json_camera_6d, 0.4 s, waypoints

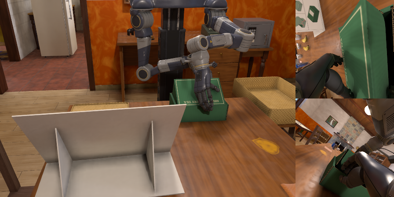R 290 -43 1169, 7 95 -29, 7 -30 -95, 14, tips 15 32 125, 21 63 126, 4 60 124, -12 63 121, -27 65 109. L 271 3 1041, 65 67 36, 52 -73 44, 95, tips 9 8 124, 22 -103 125, 4 -101 126, -12 -102 122, -27 -100 105. Base. Camera 1304, 0 -90 -43
{"right": {"position": [0.290, -0.043, 1.169], "rotation": [0.995, -0.045, 0.089, 0.072, -0.298, -0.952], "gripper": 0.014, "thumb": [0.015, 0.032, 0.125], "index": [0.021, 0.063, 0.126], "middle": [0.004, 0.060, 0.124], "ring": [-0.012, 0.063, 0.121], "little": [-0.027, 0.065, 0.109]}, "left": {"position": [0.271, 0.003, 1.041], "rotation": [-0.562, 0.098, 0.821, 0.518, -0.733, 0.442], "gripper": 0.095, "thumb": [0.009, 0.008, 0.124], "index": [0.022, -0.103, 0.125], "middle": [0.004, -0.101, 0.126], "ring": [-0.012, -0.102, 0.122], "little": [-0.027, -0.100, 0.105]}, "base": [0.000, 0.000, 0.000]}

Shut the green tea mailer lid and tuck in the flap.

{"right": {"position": [0.290, -0.040, 1.167], "rotation": [0.995, -0.045, 0.090, 0.063, -0.413, -0.909], "gripper": 0.016, "thumb": [0.015, 0.032, 0.125], "index": [0.021, 0.061, 0.125], "middle": [0.004, 0.065, 0.126], "ring": [-0.012, 0.063, 0.121], "little": [-0.028, 0.064, 0.109]}, "left": {"position": [0.271, 0.006, 1.050], "rotation": [-0.656, 0.138, 0.742, 0.499, -0.659, 0.563], "gripper": 0.093, "thumb": [0.020, 0.007, 0.125], "index": [0.021, -0.099, 0.126], "middle": [0.004, -0.101, 0.126], "ring": [-0.012, -0.102, 0.122], "little": [-0.027, -0.101, 0.105]}, "base": [0.000, 0.000, 0.000]}
